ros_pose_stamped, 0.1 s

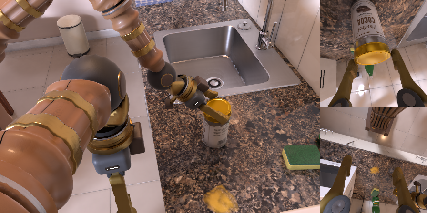R 363 -34 303, 0 0 -100, 0 100 0, 100. L 623 240 151, 73 1 -69, -1 100 1, 83. Camera 418 -280 710, 6 70 -71, 99 -15 -7
right_pose: {position: {x: 0.3634, y: -0.0336, z: 0.3029}, orientation: {x: 0.000, y: -1.000, z: 0.002, w: 0.001}}
right_gripper: {position: 0.1000}
left_pose: {position: {x: 0.6228, y: 0.2398, z: 0.1506}, orientation: {x: -0.003, y: 0.918, z: 0.004, w: 0.396}}
left_gripper: {position: 0.0834}

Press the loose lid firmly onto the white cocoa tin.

right_pose: {position: {x: 0.3634, y: -0.0338, z: 0.3029}, orientation: {x: 0.000, y: -1.000, z: 0.001, w: 0.000}}
left_pose: {position: {x: 0.6271, y: 0.2399, z: 0.1492}, orientation: {x: -0.001, y: 0.927, z: 0.006, w: 0.376}}
left_gripper: {position: 0.0739}
